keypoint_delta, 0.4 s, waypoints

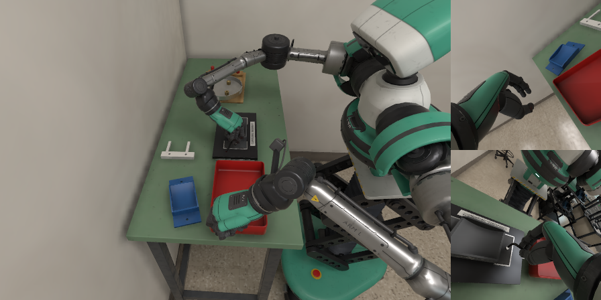R 16 612 666, 5 100 0, 95 -4 -32, 0, tips 15 38 124, 23 53 126, 7 53 126, -10 43 56, -22 41 51. L 4 527 290, 0 100 0, 100 0 -8, 21, tips 15 -29 124, 24 -65 125, 6 -64 125, -10 -40 66, -22 -39 60. Base. Camera 695, -1 71 71, 100 2 0

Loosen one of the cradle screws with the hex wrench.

R487494516507500505487500482t500516494i499493497m499492495r500500500l500500500 L500500501496500500505500499t500500500i500501500m500500500r500500500l500500500 B500500500
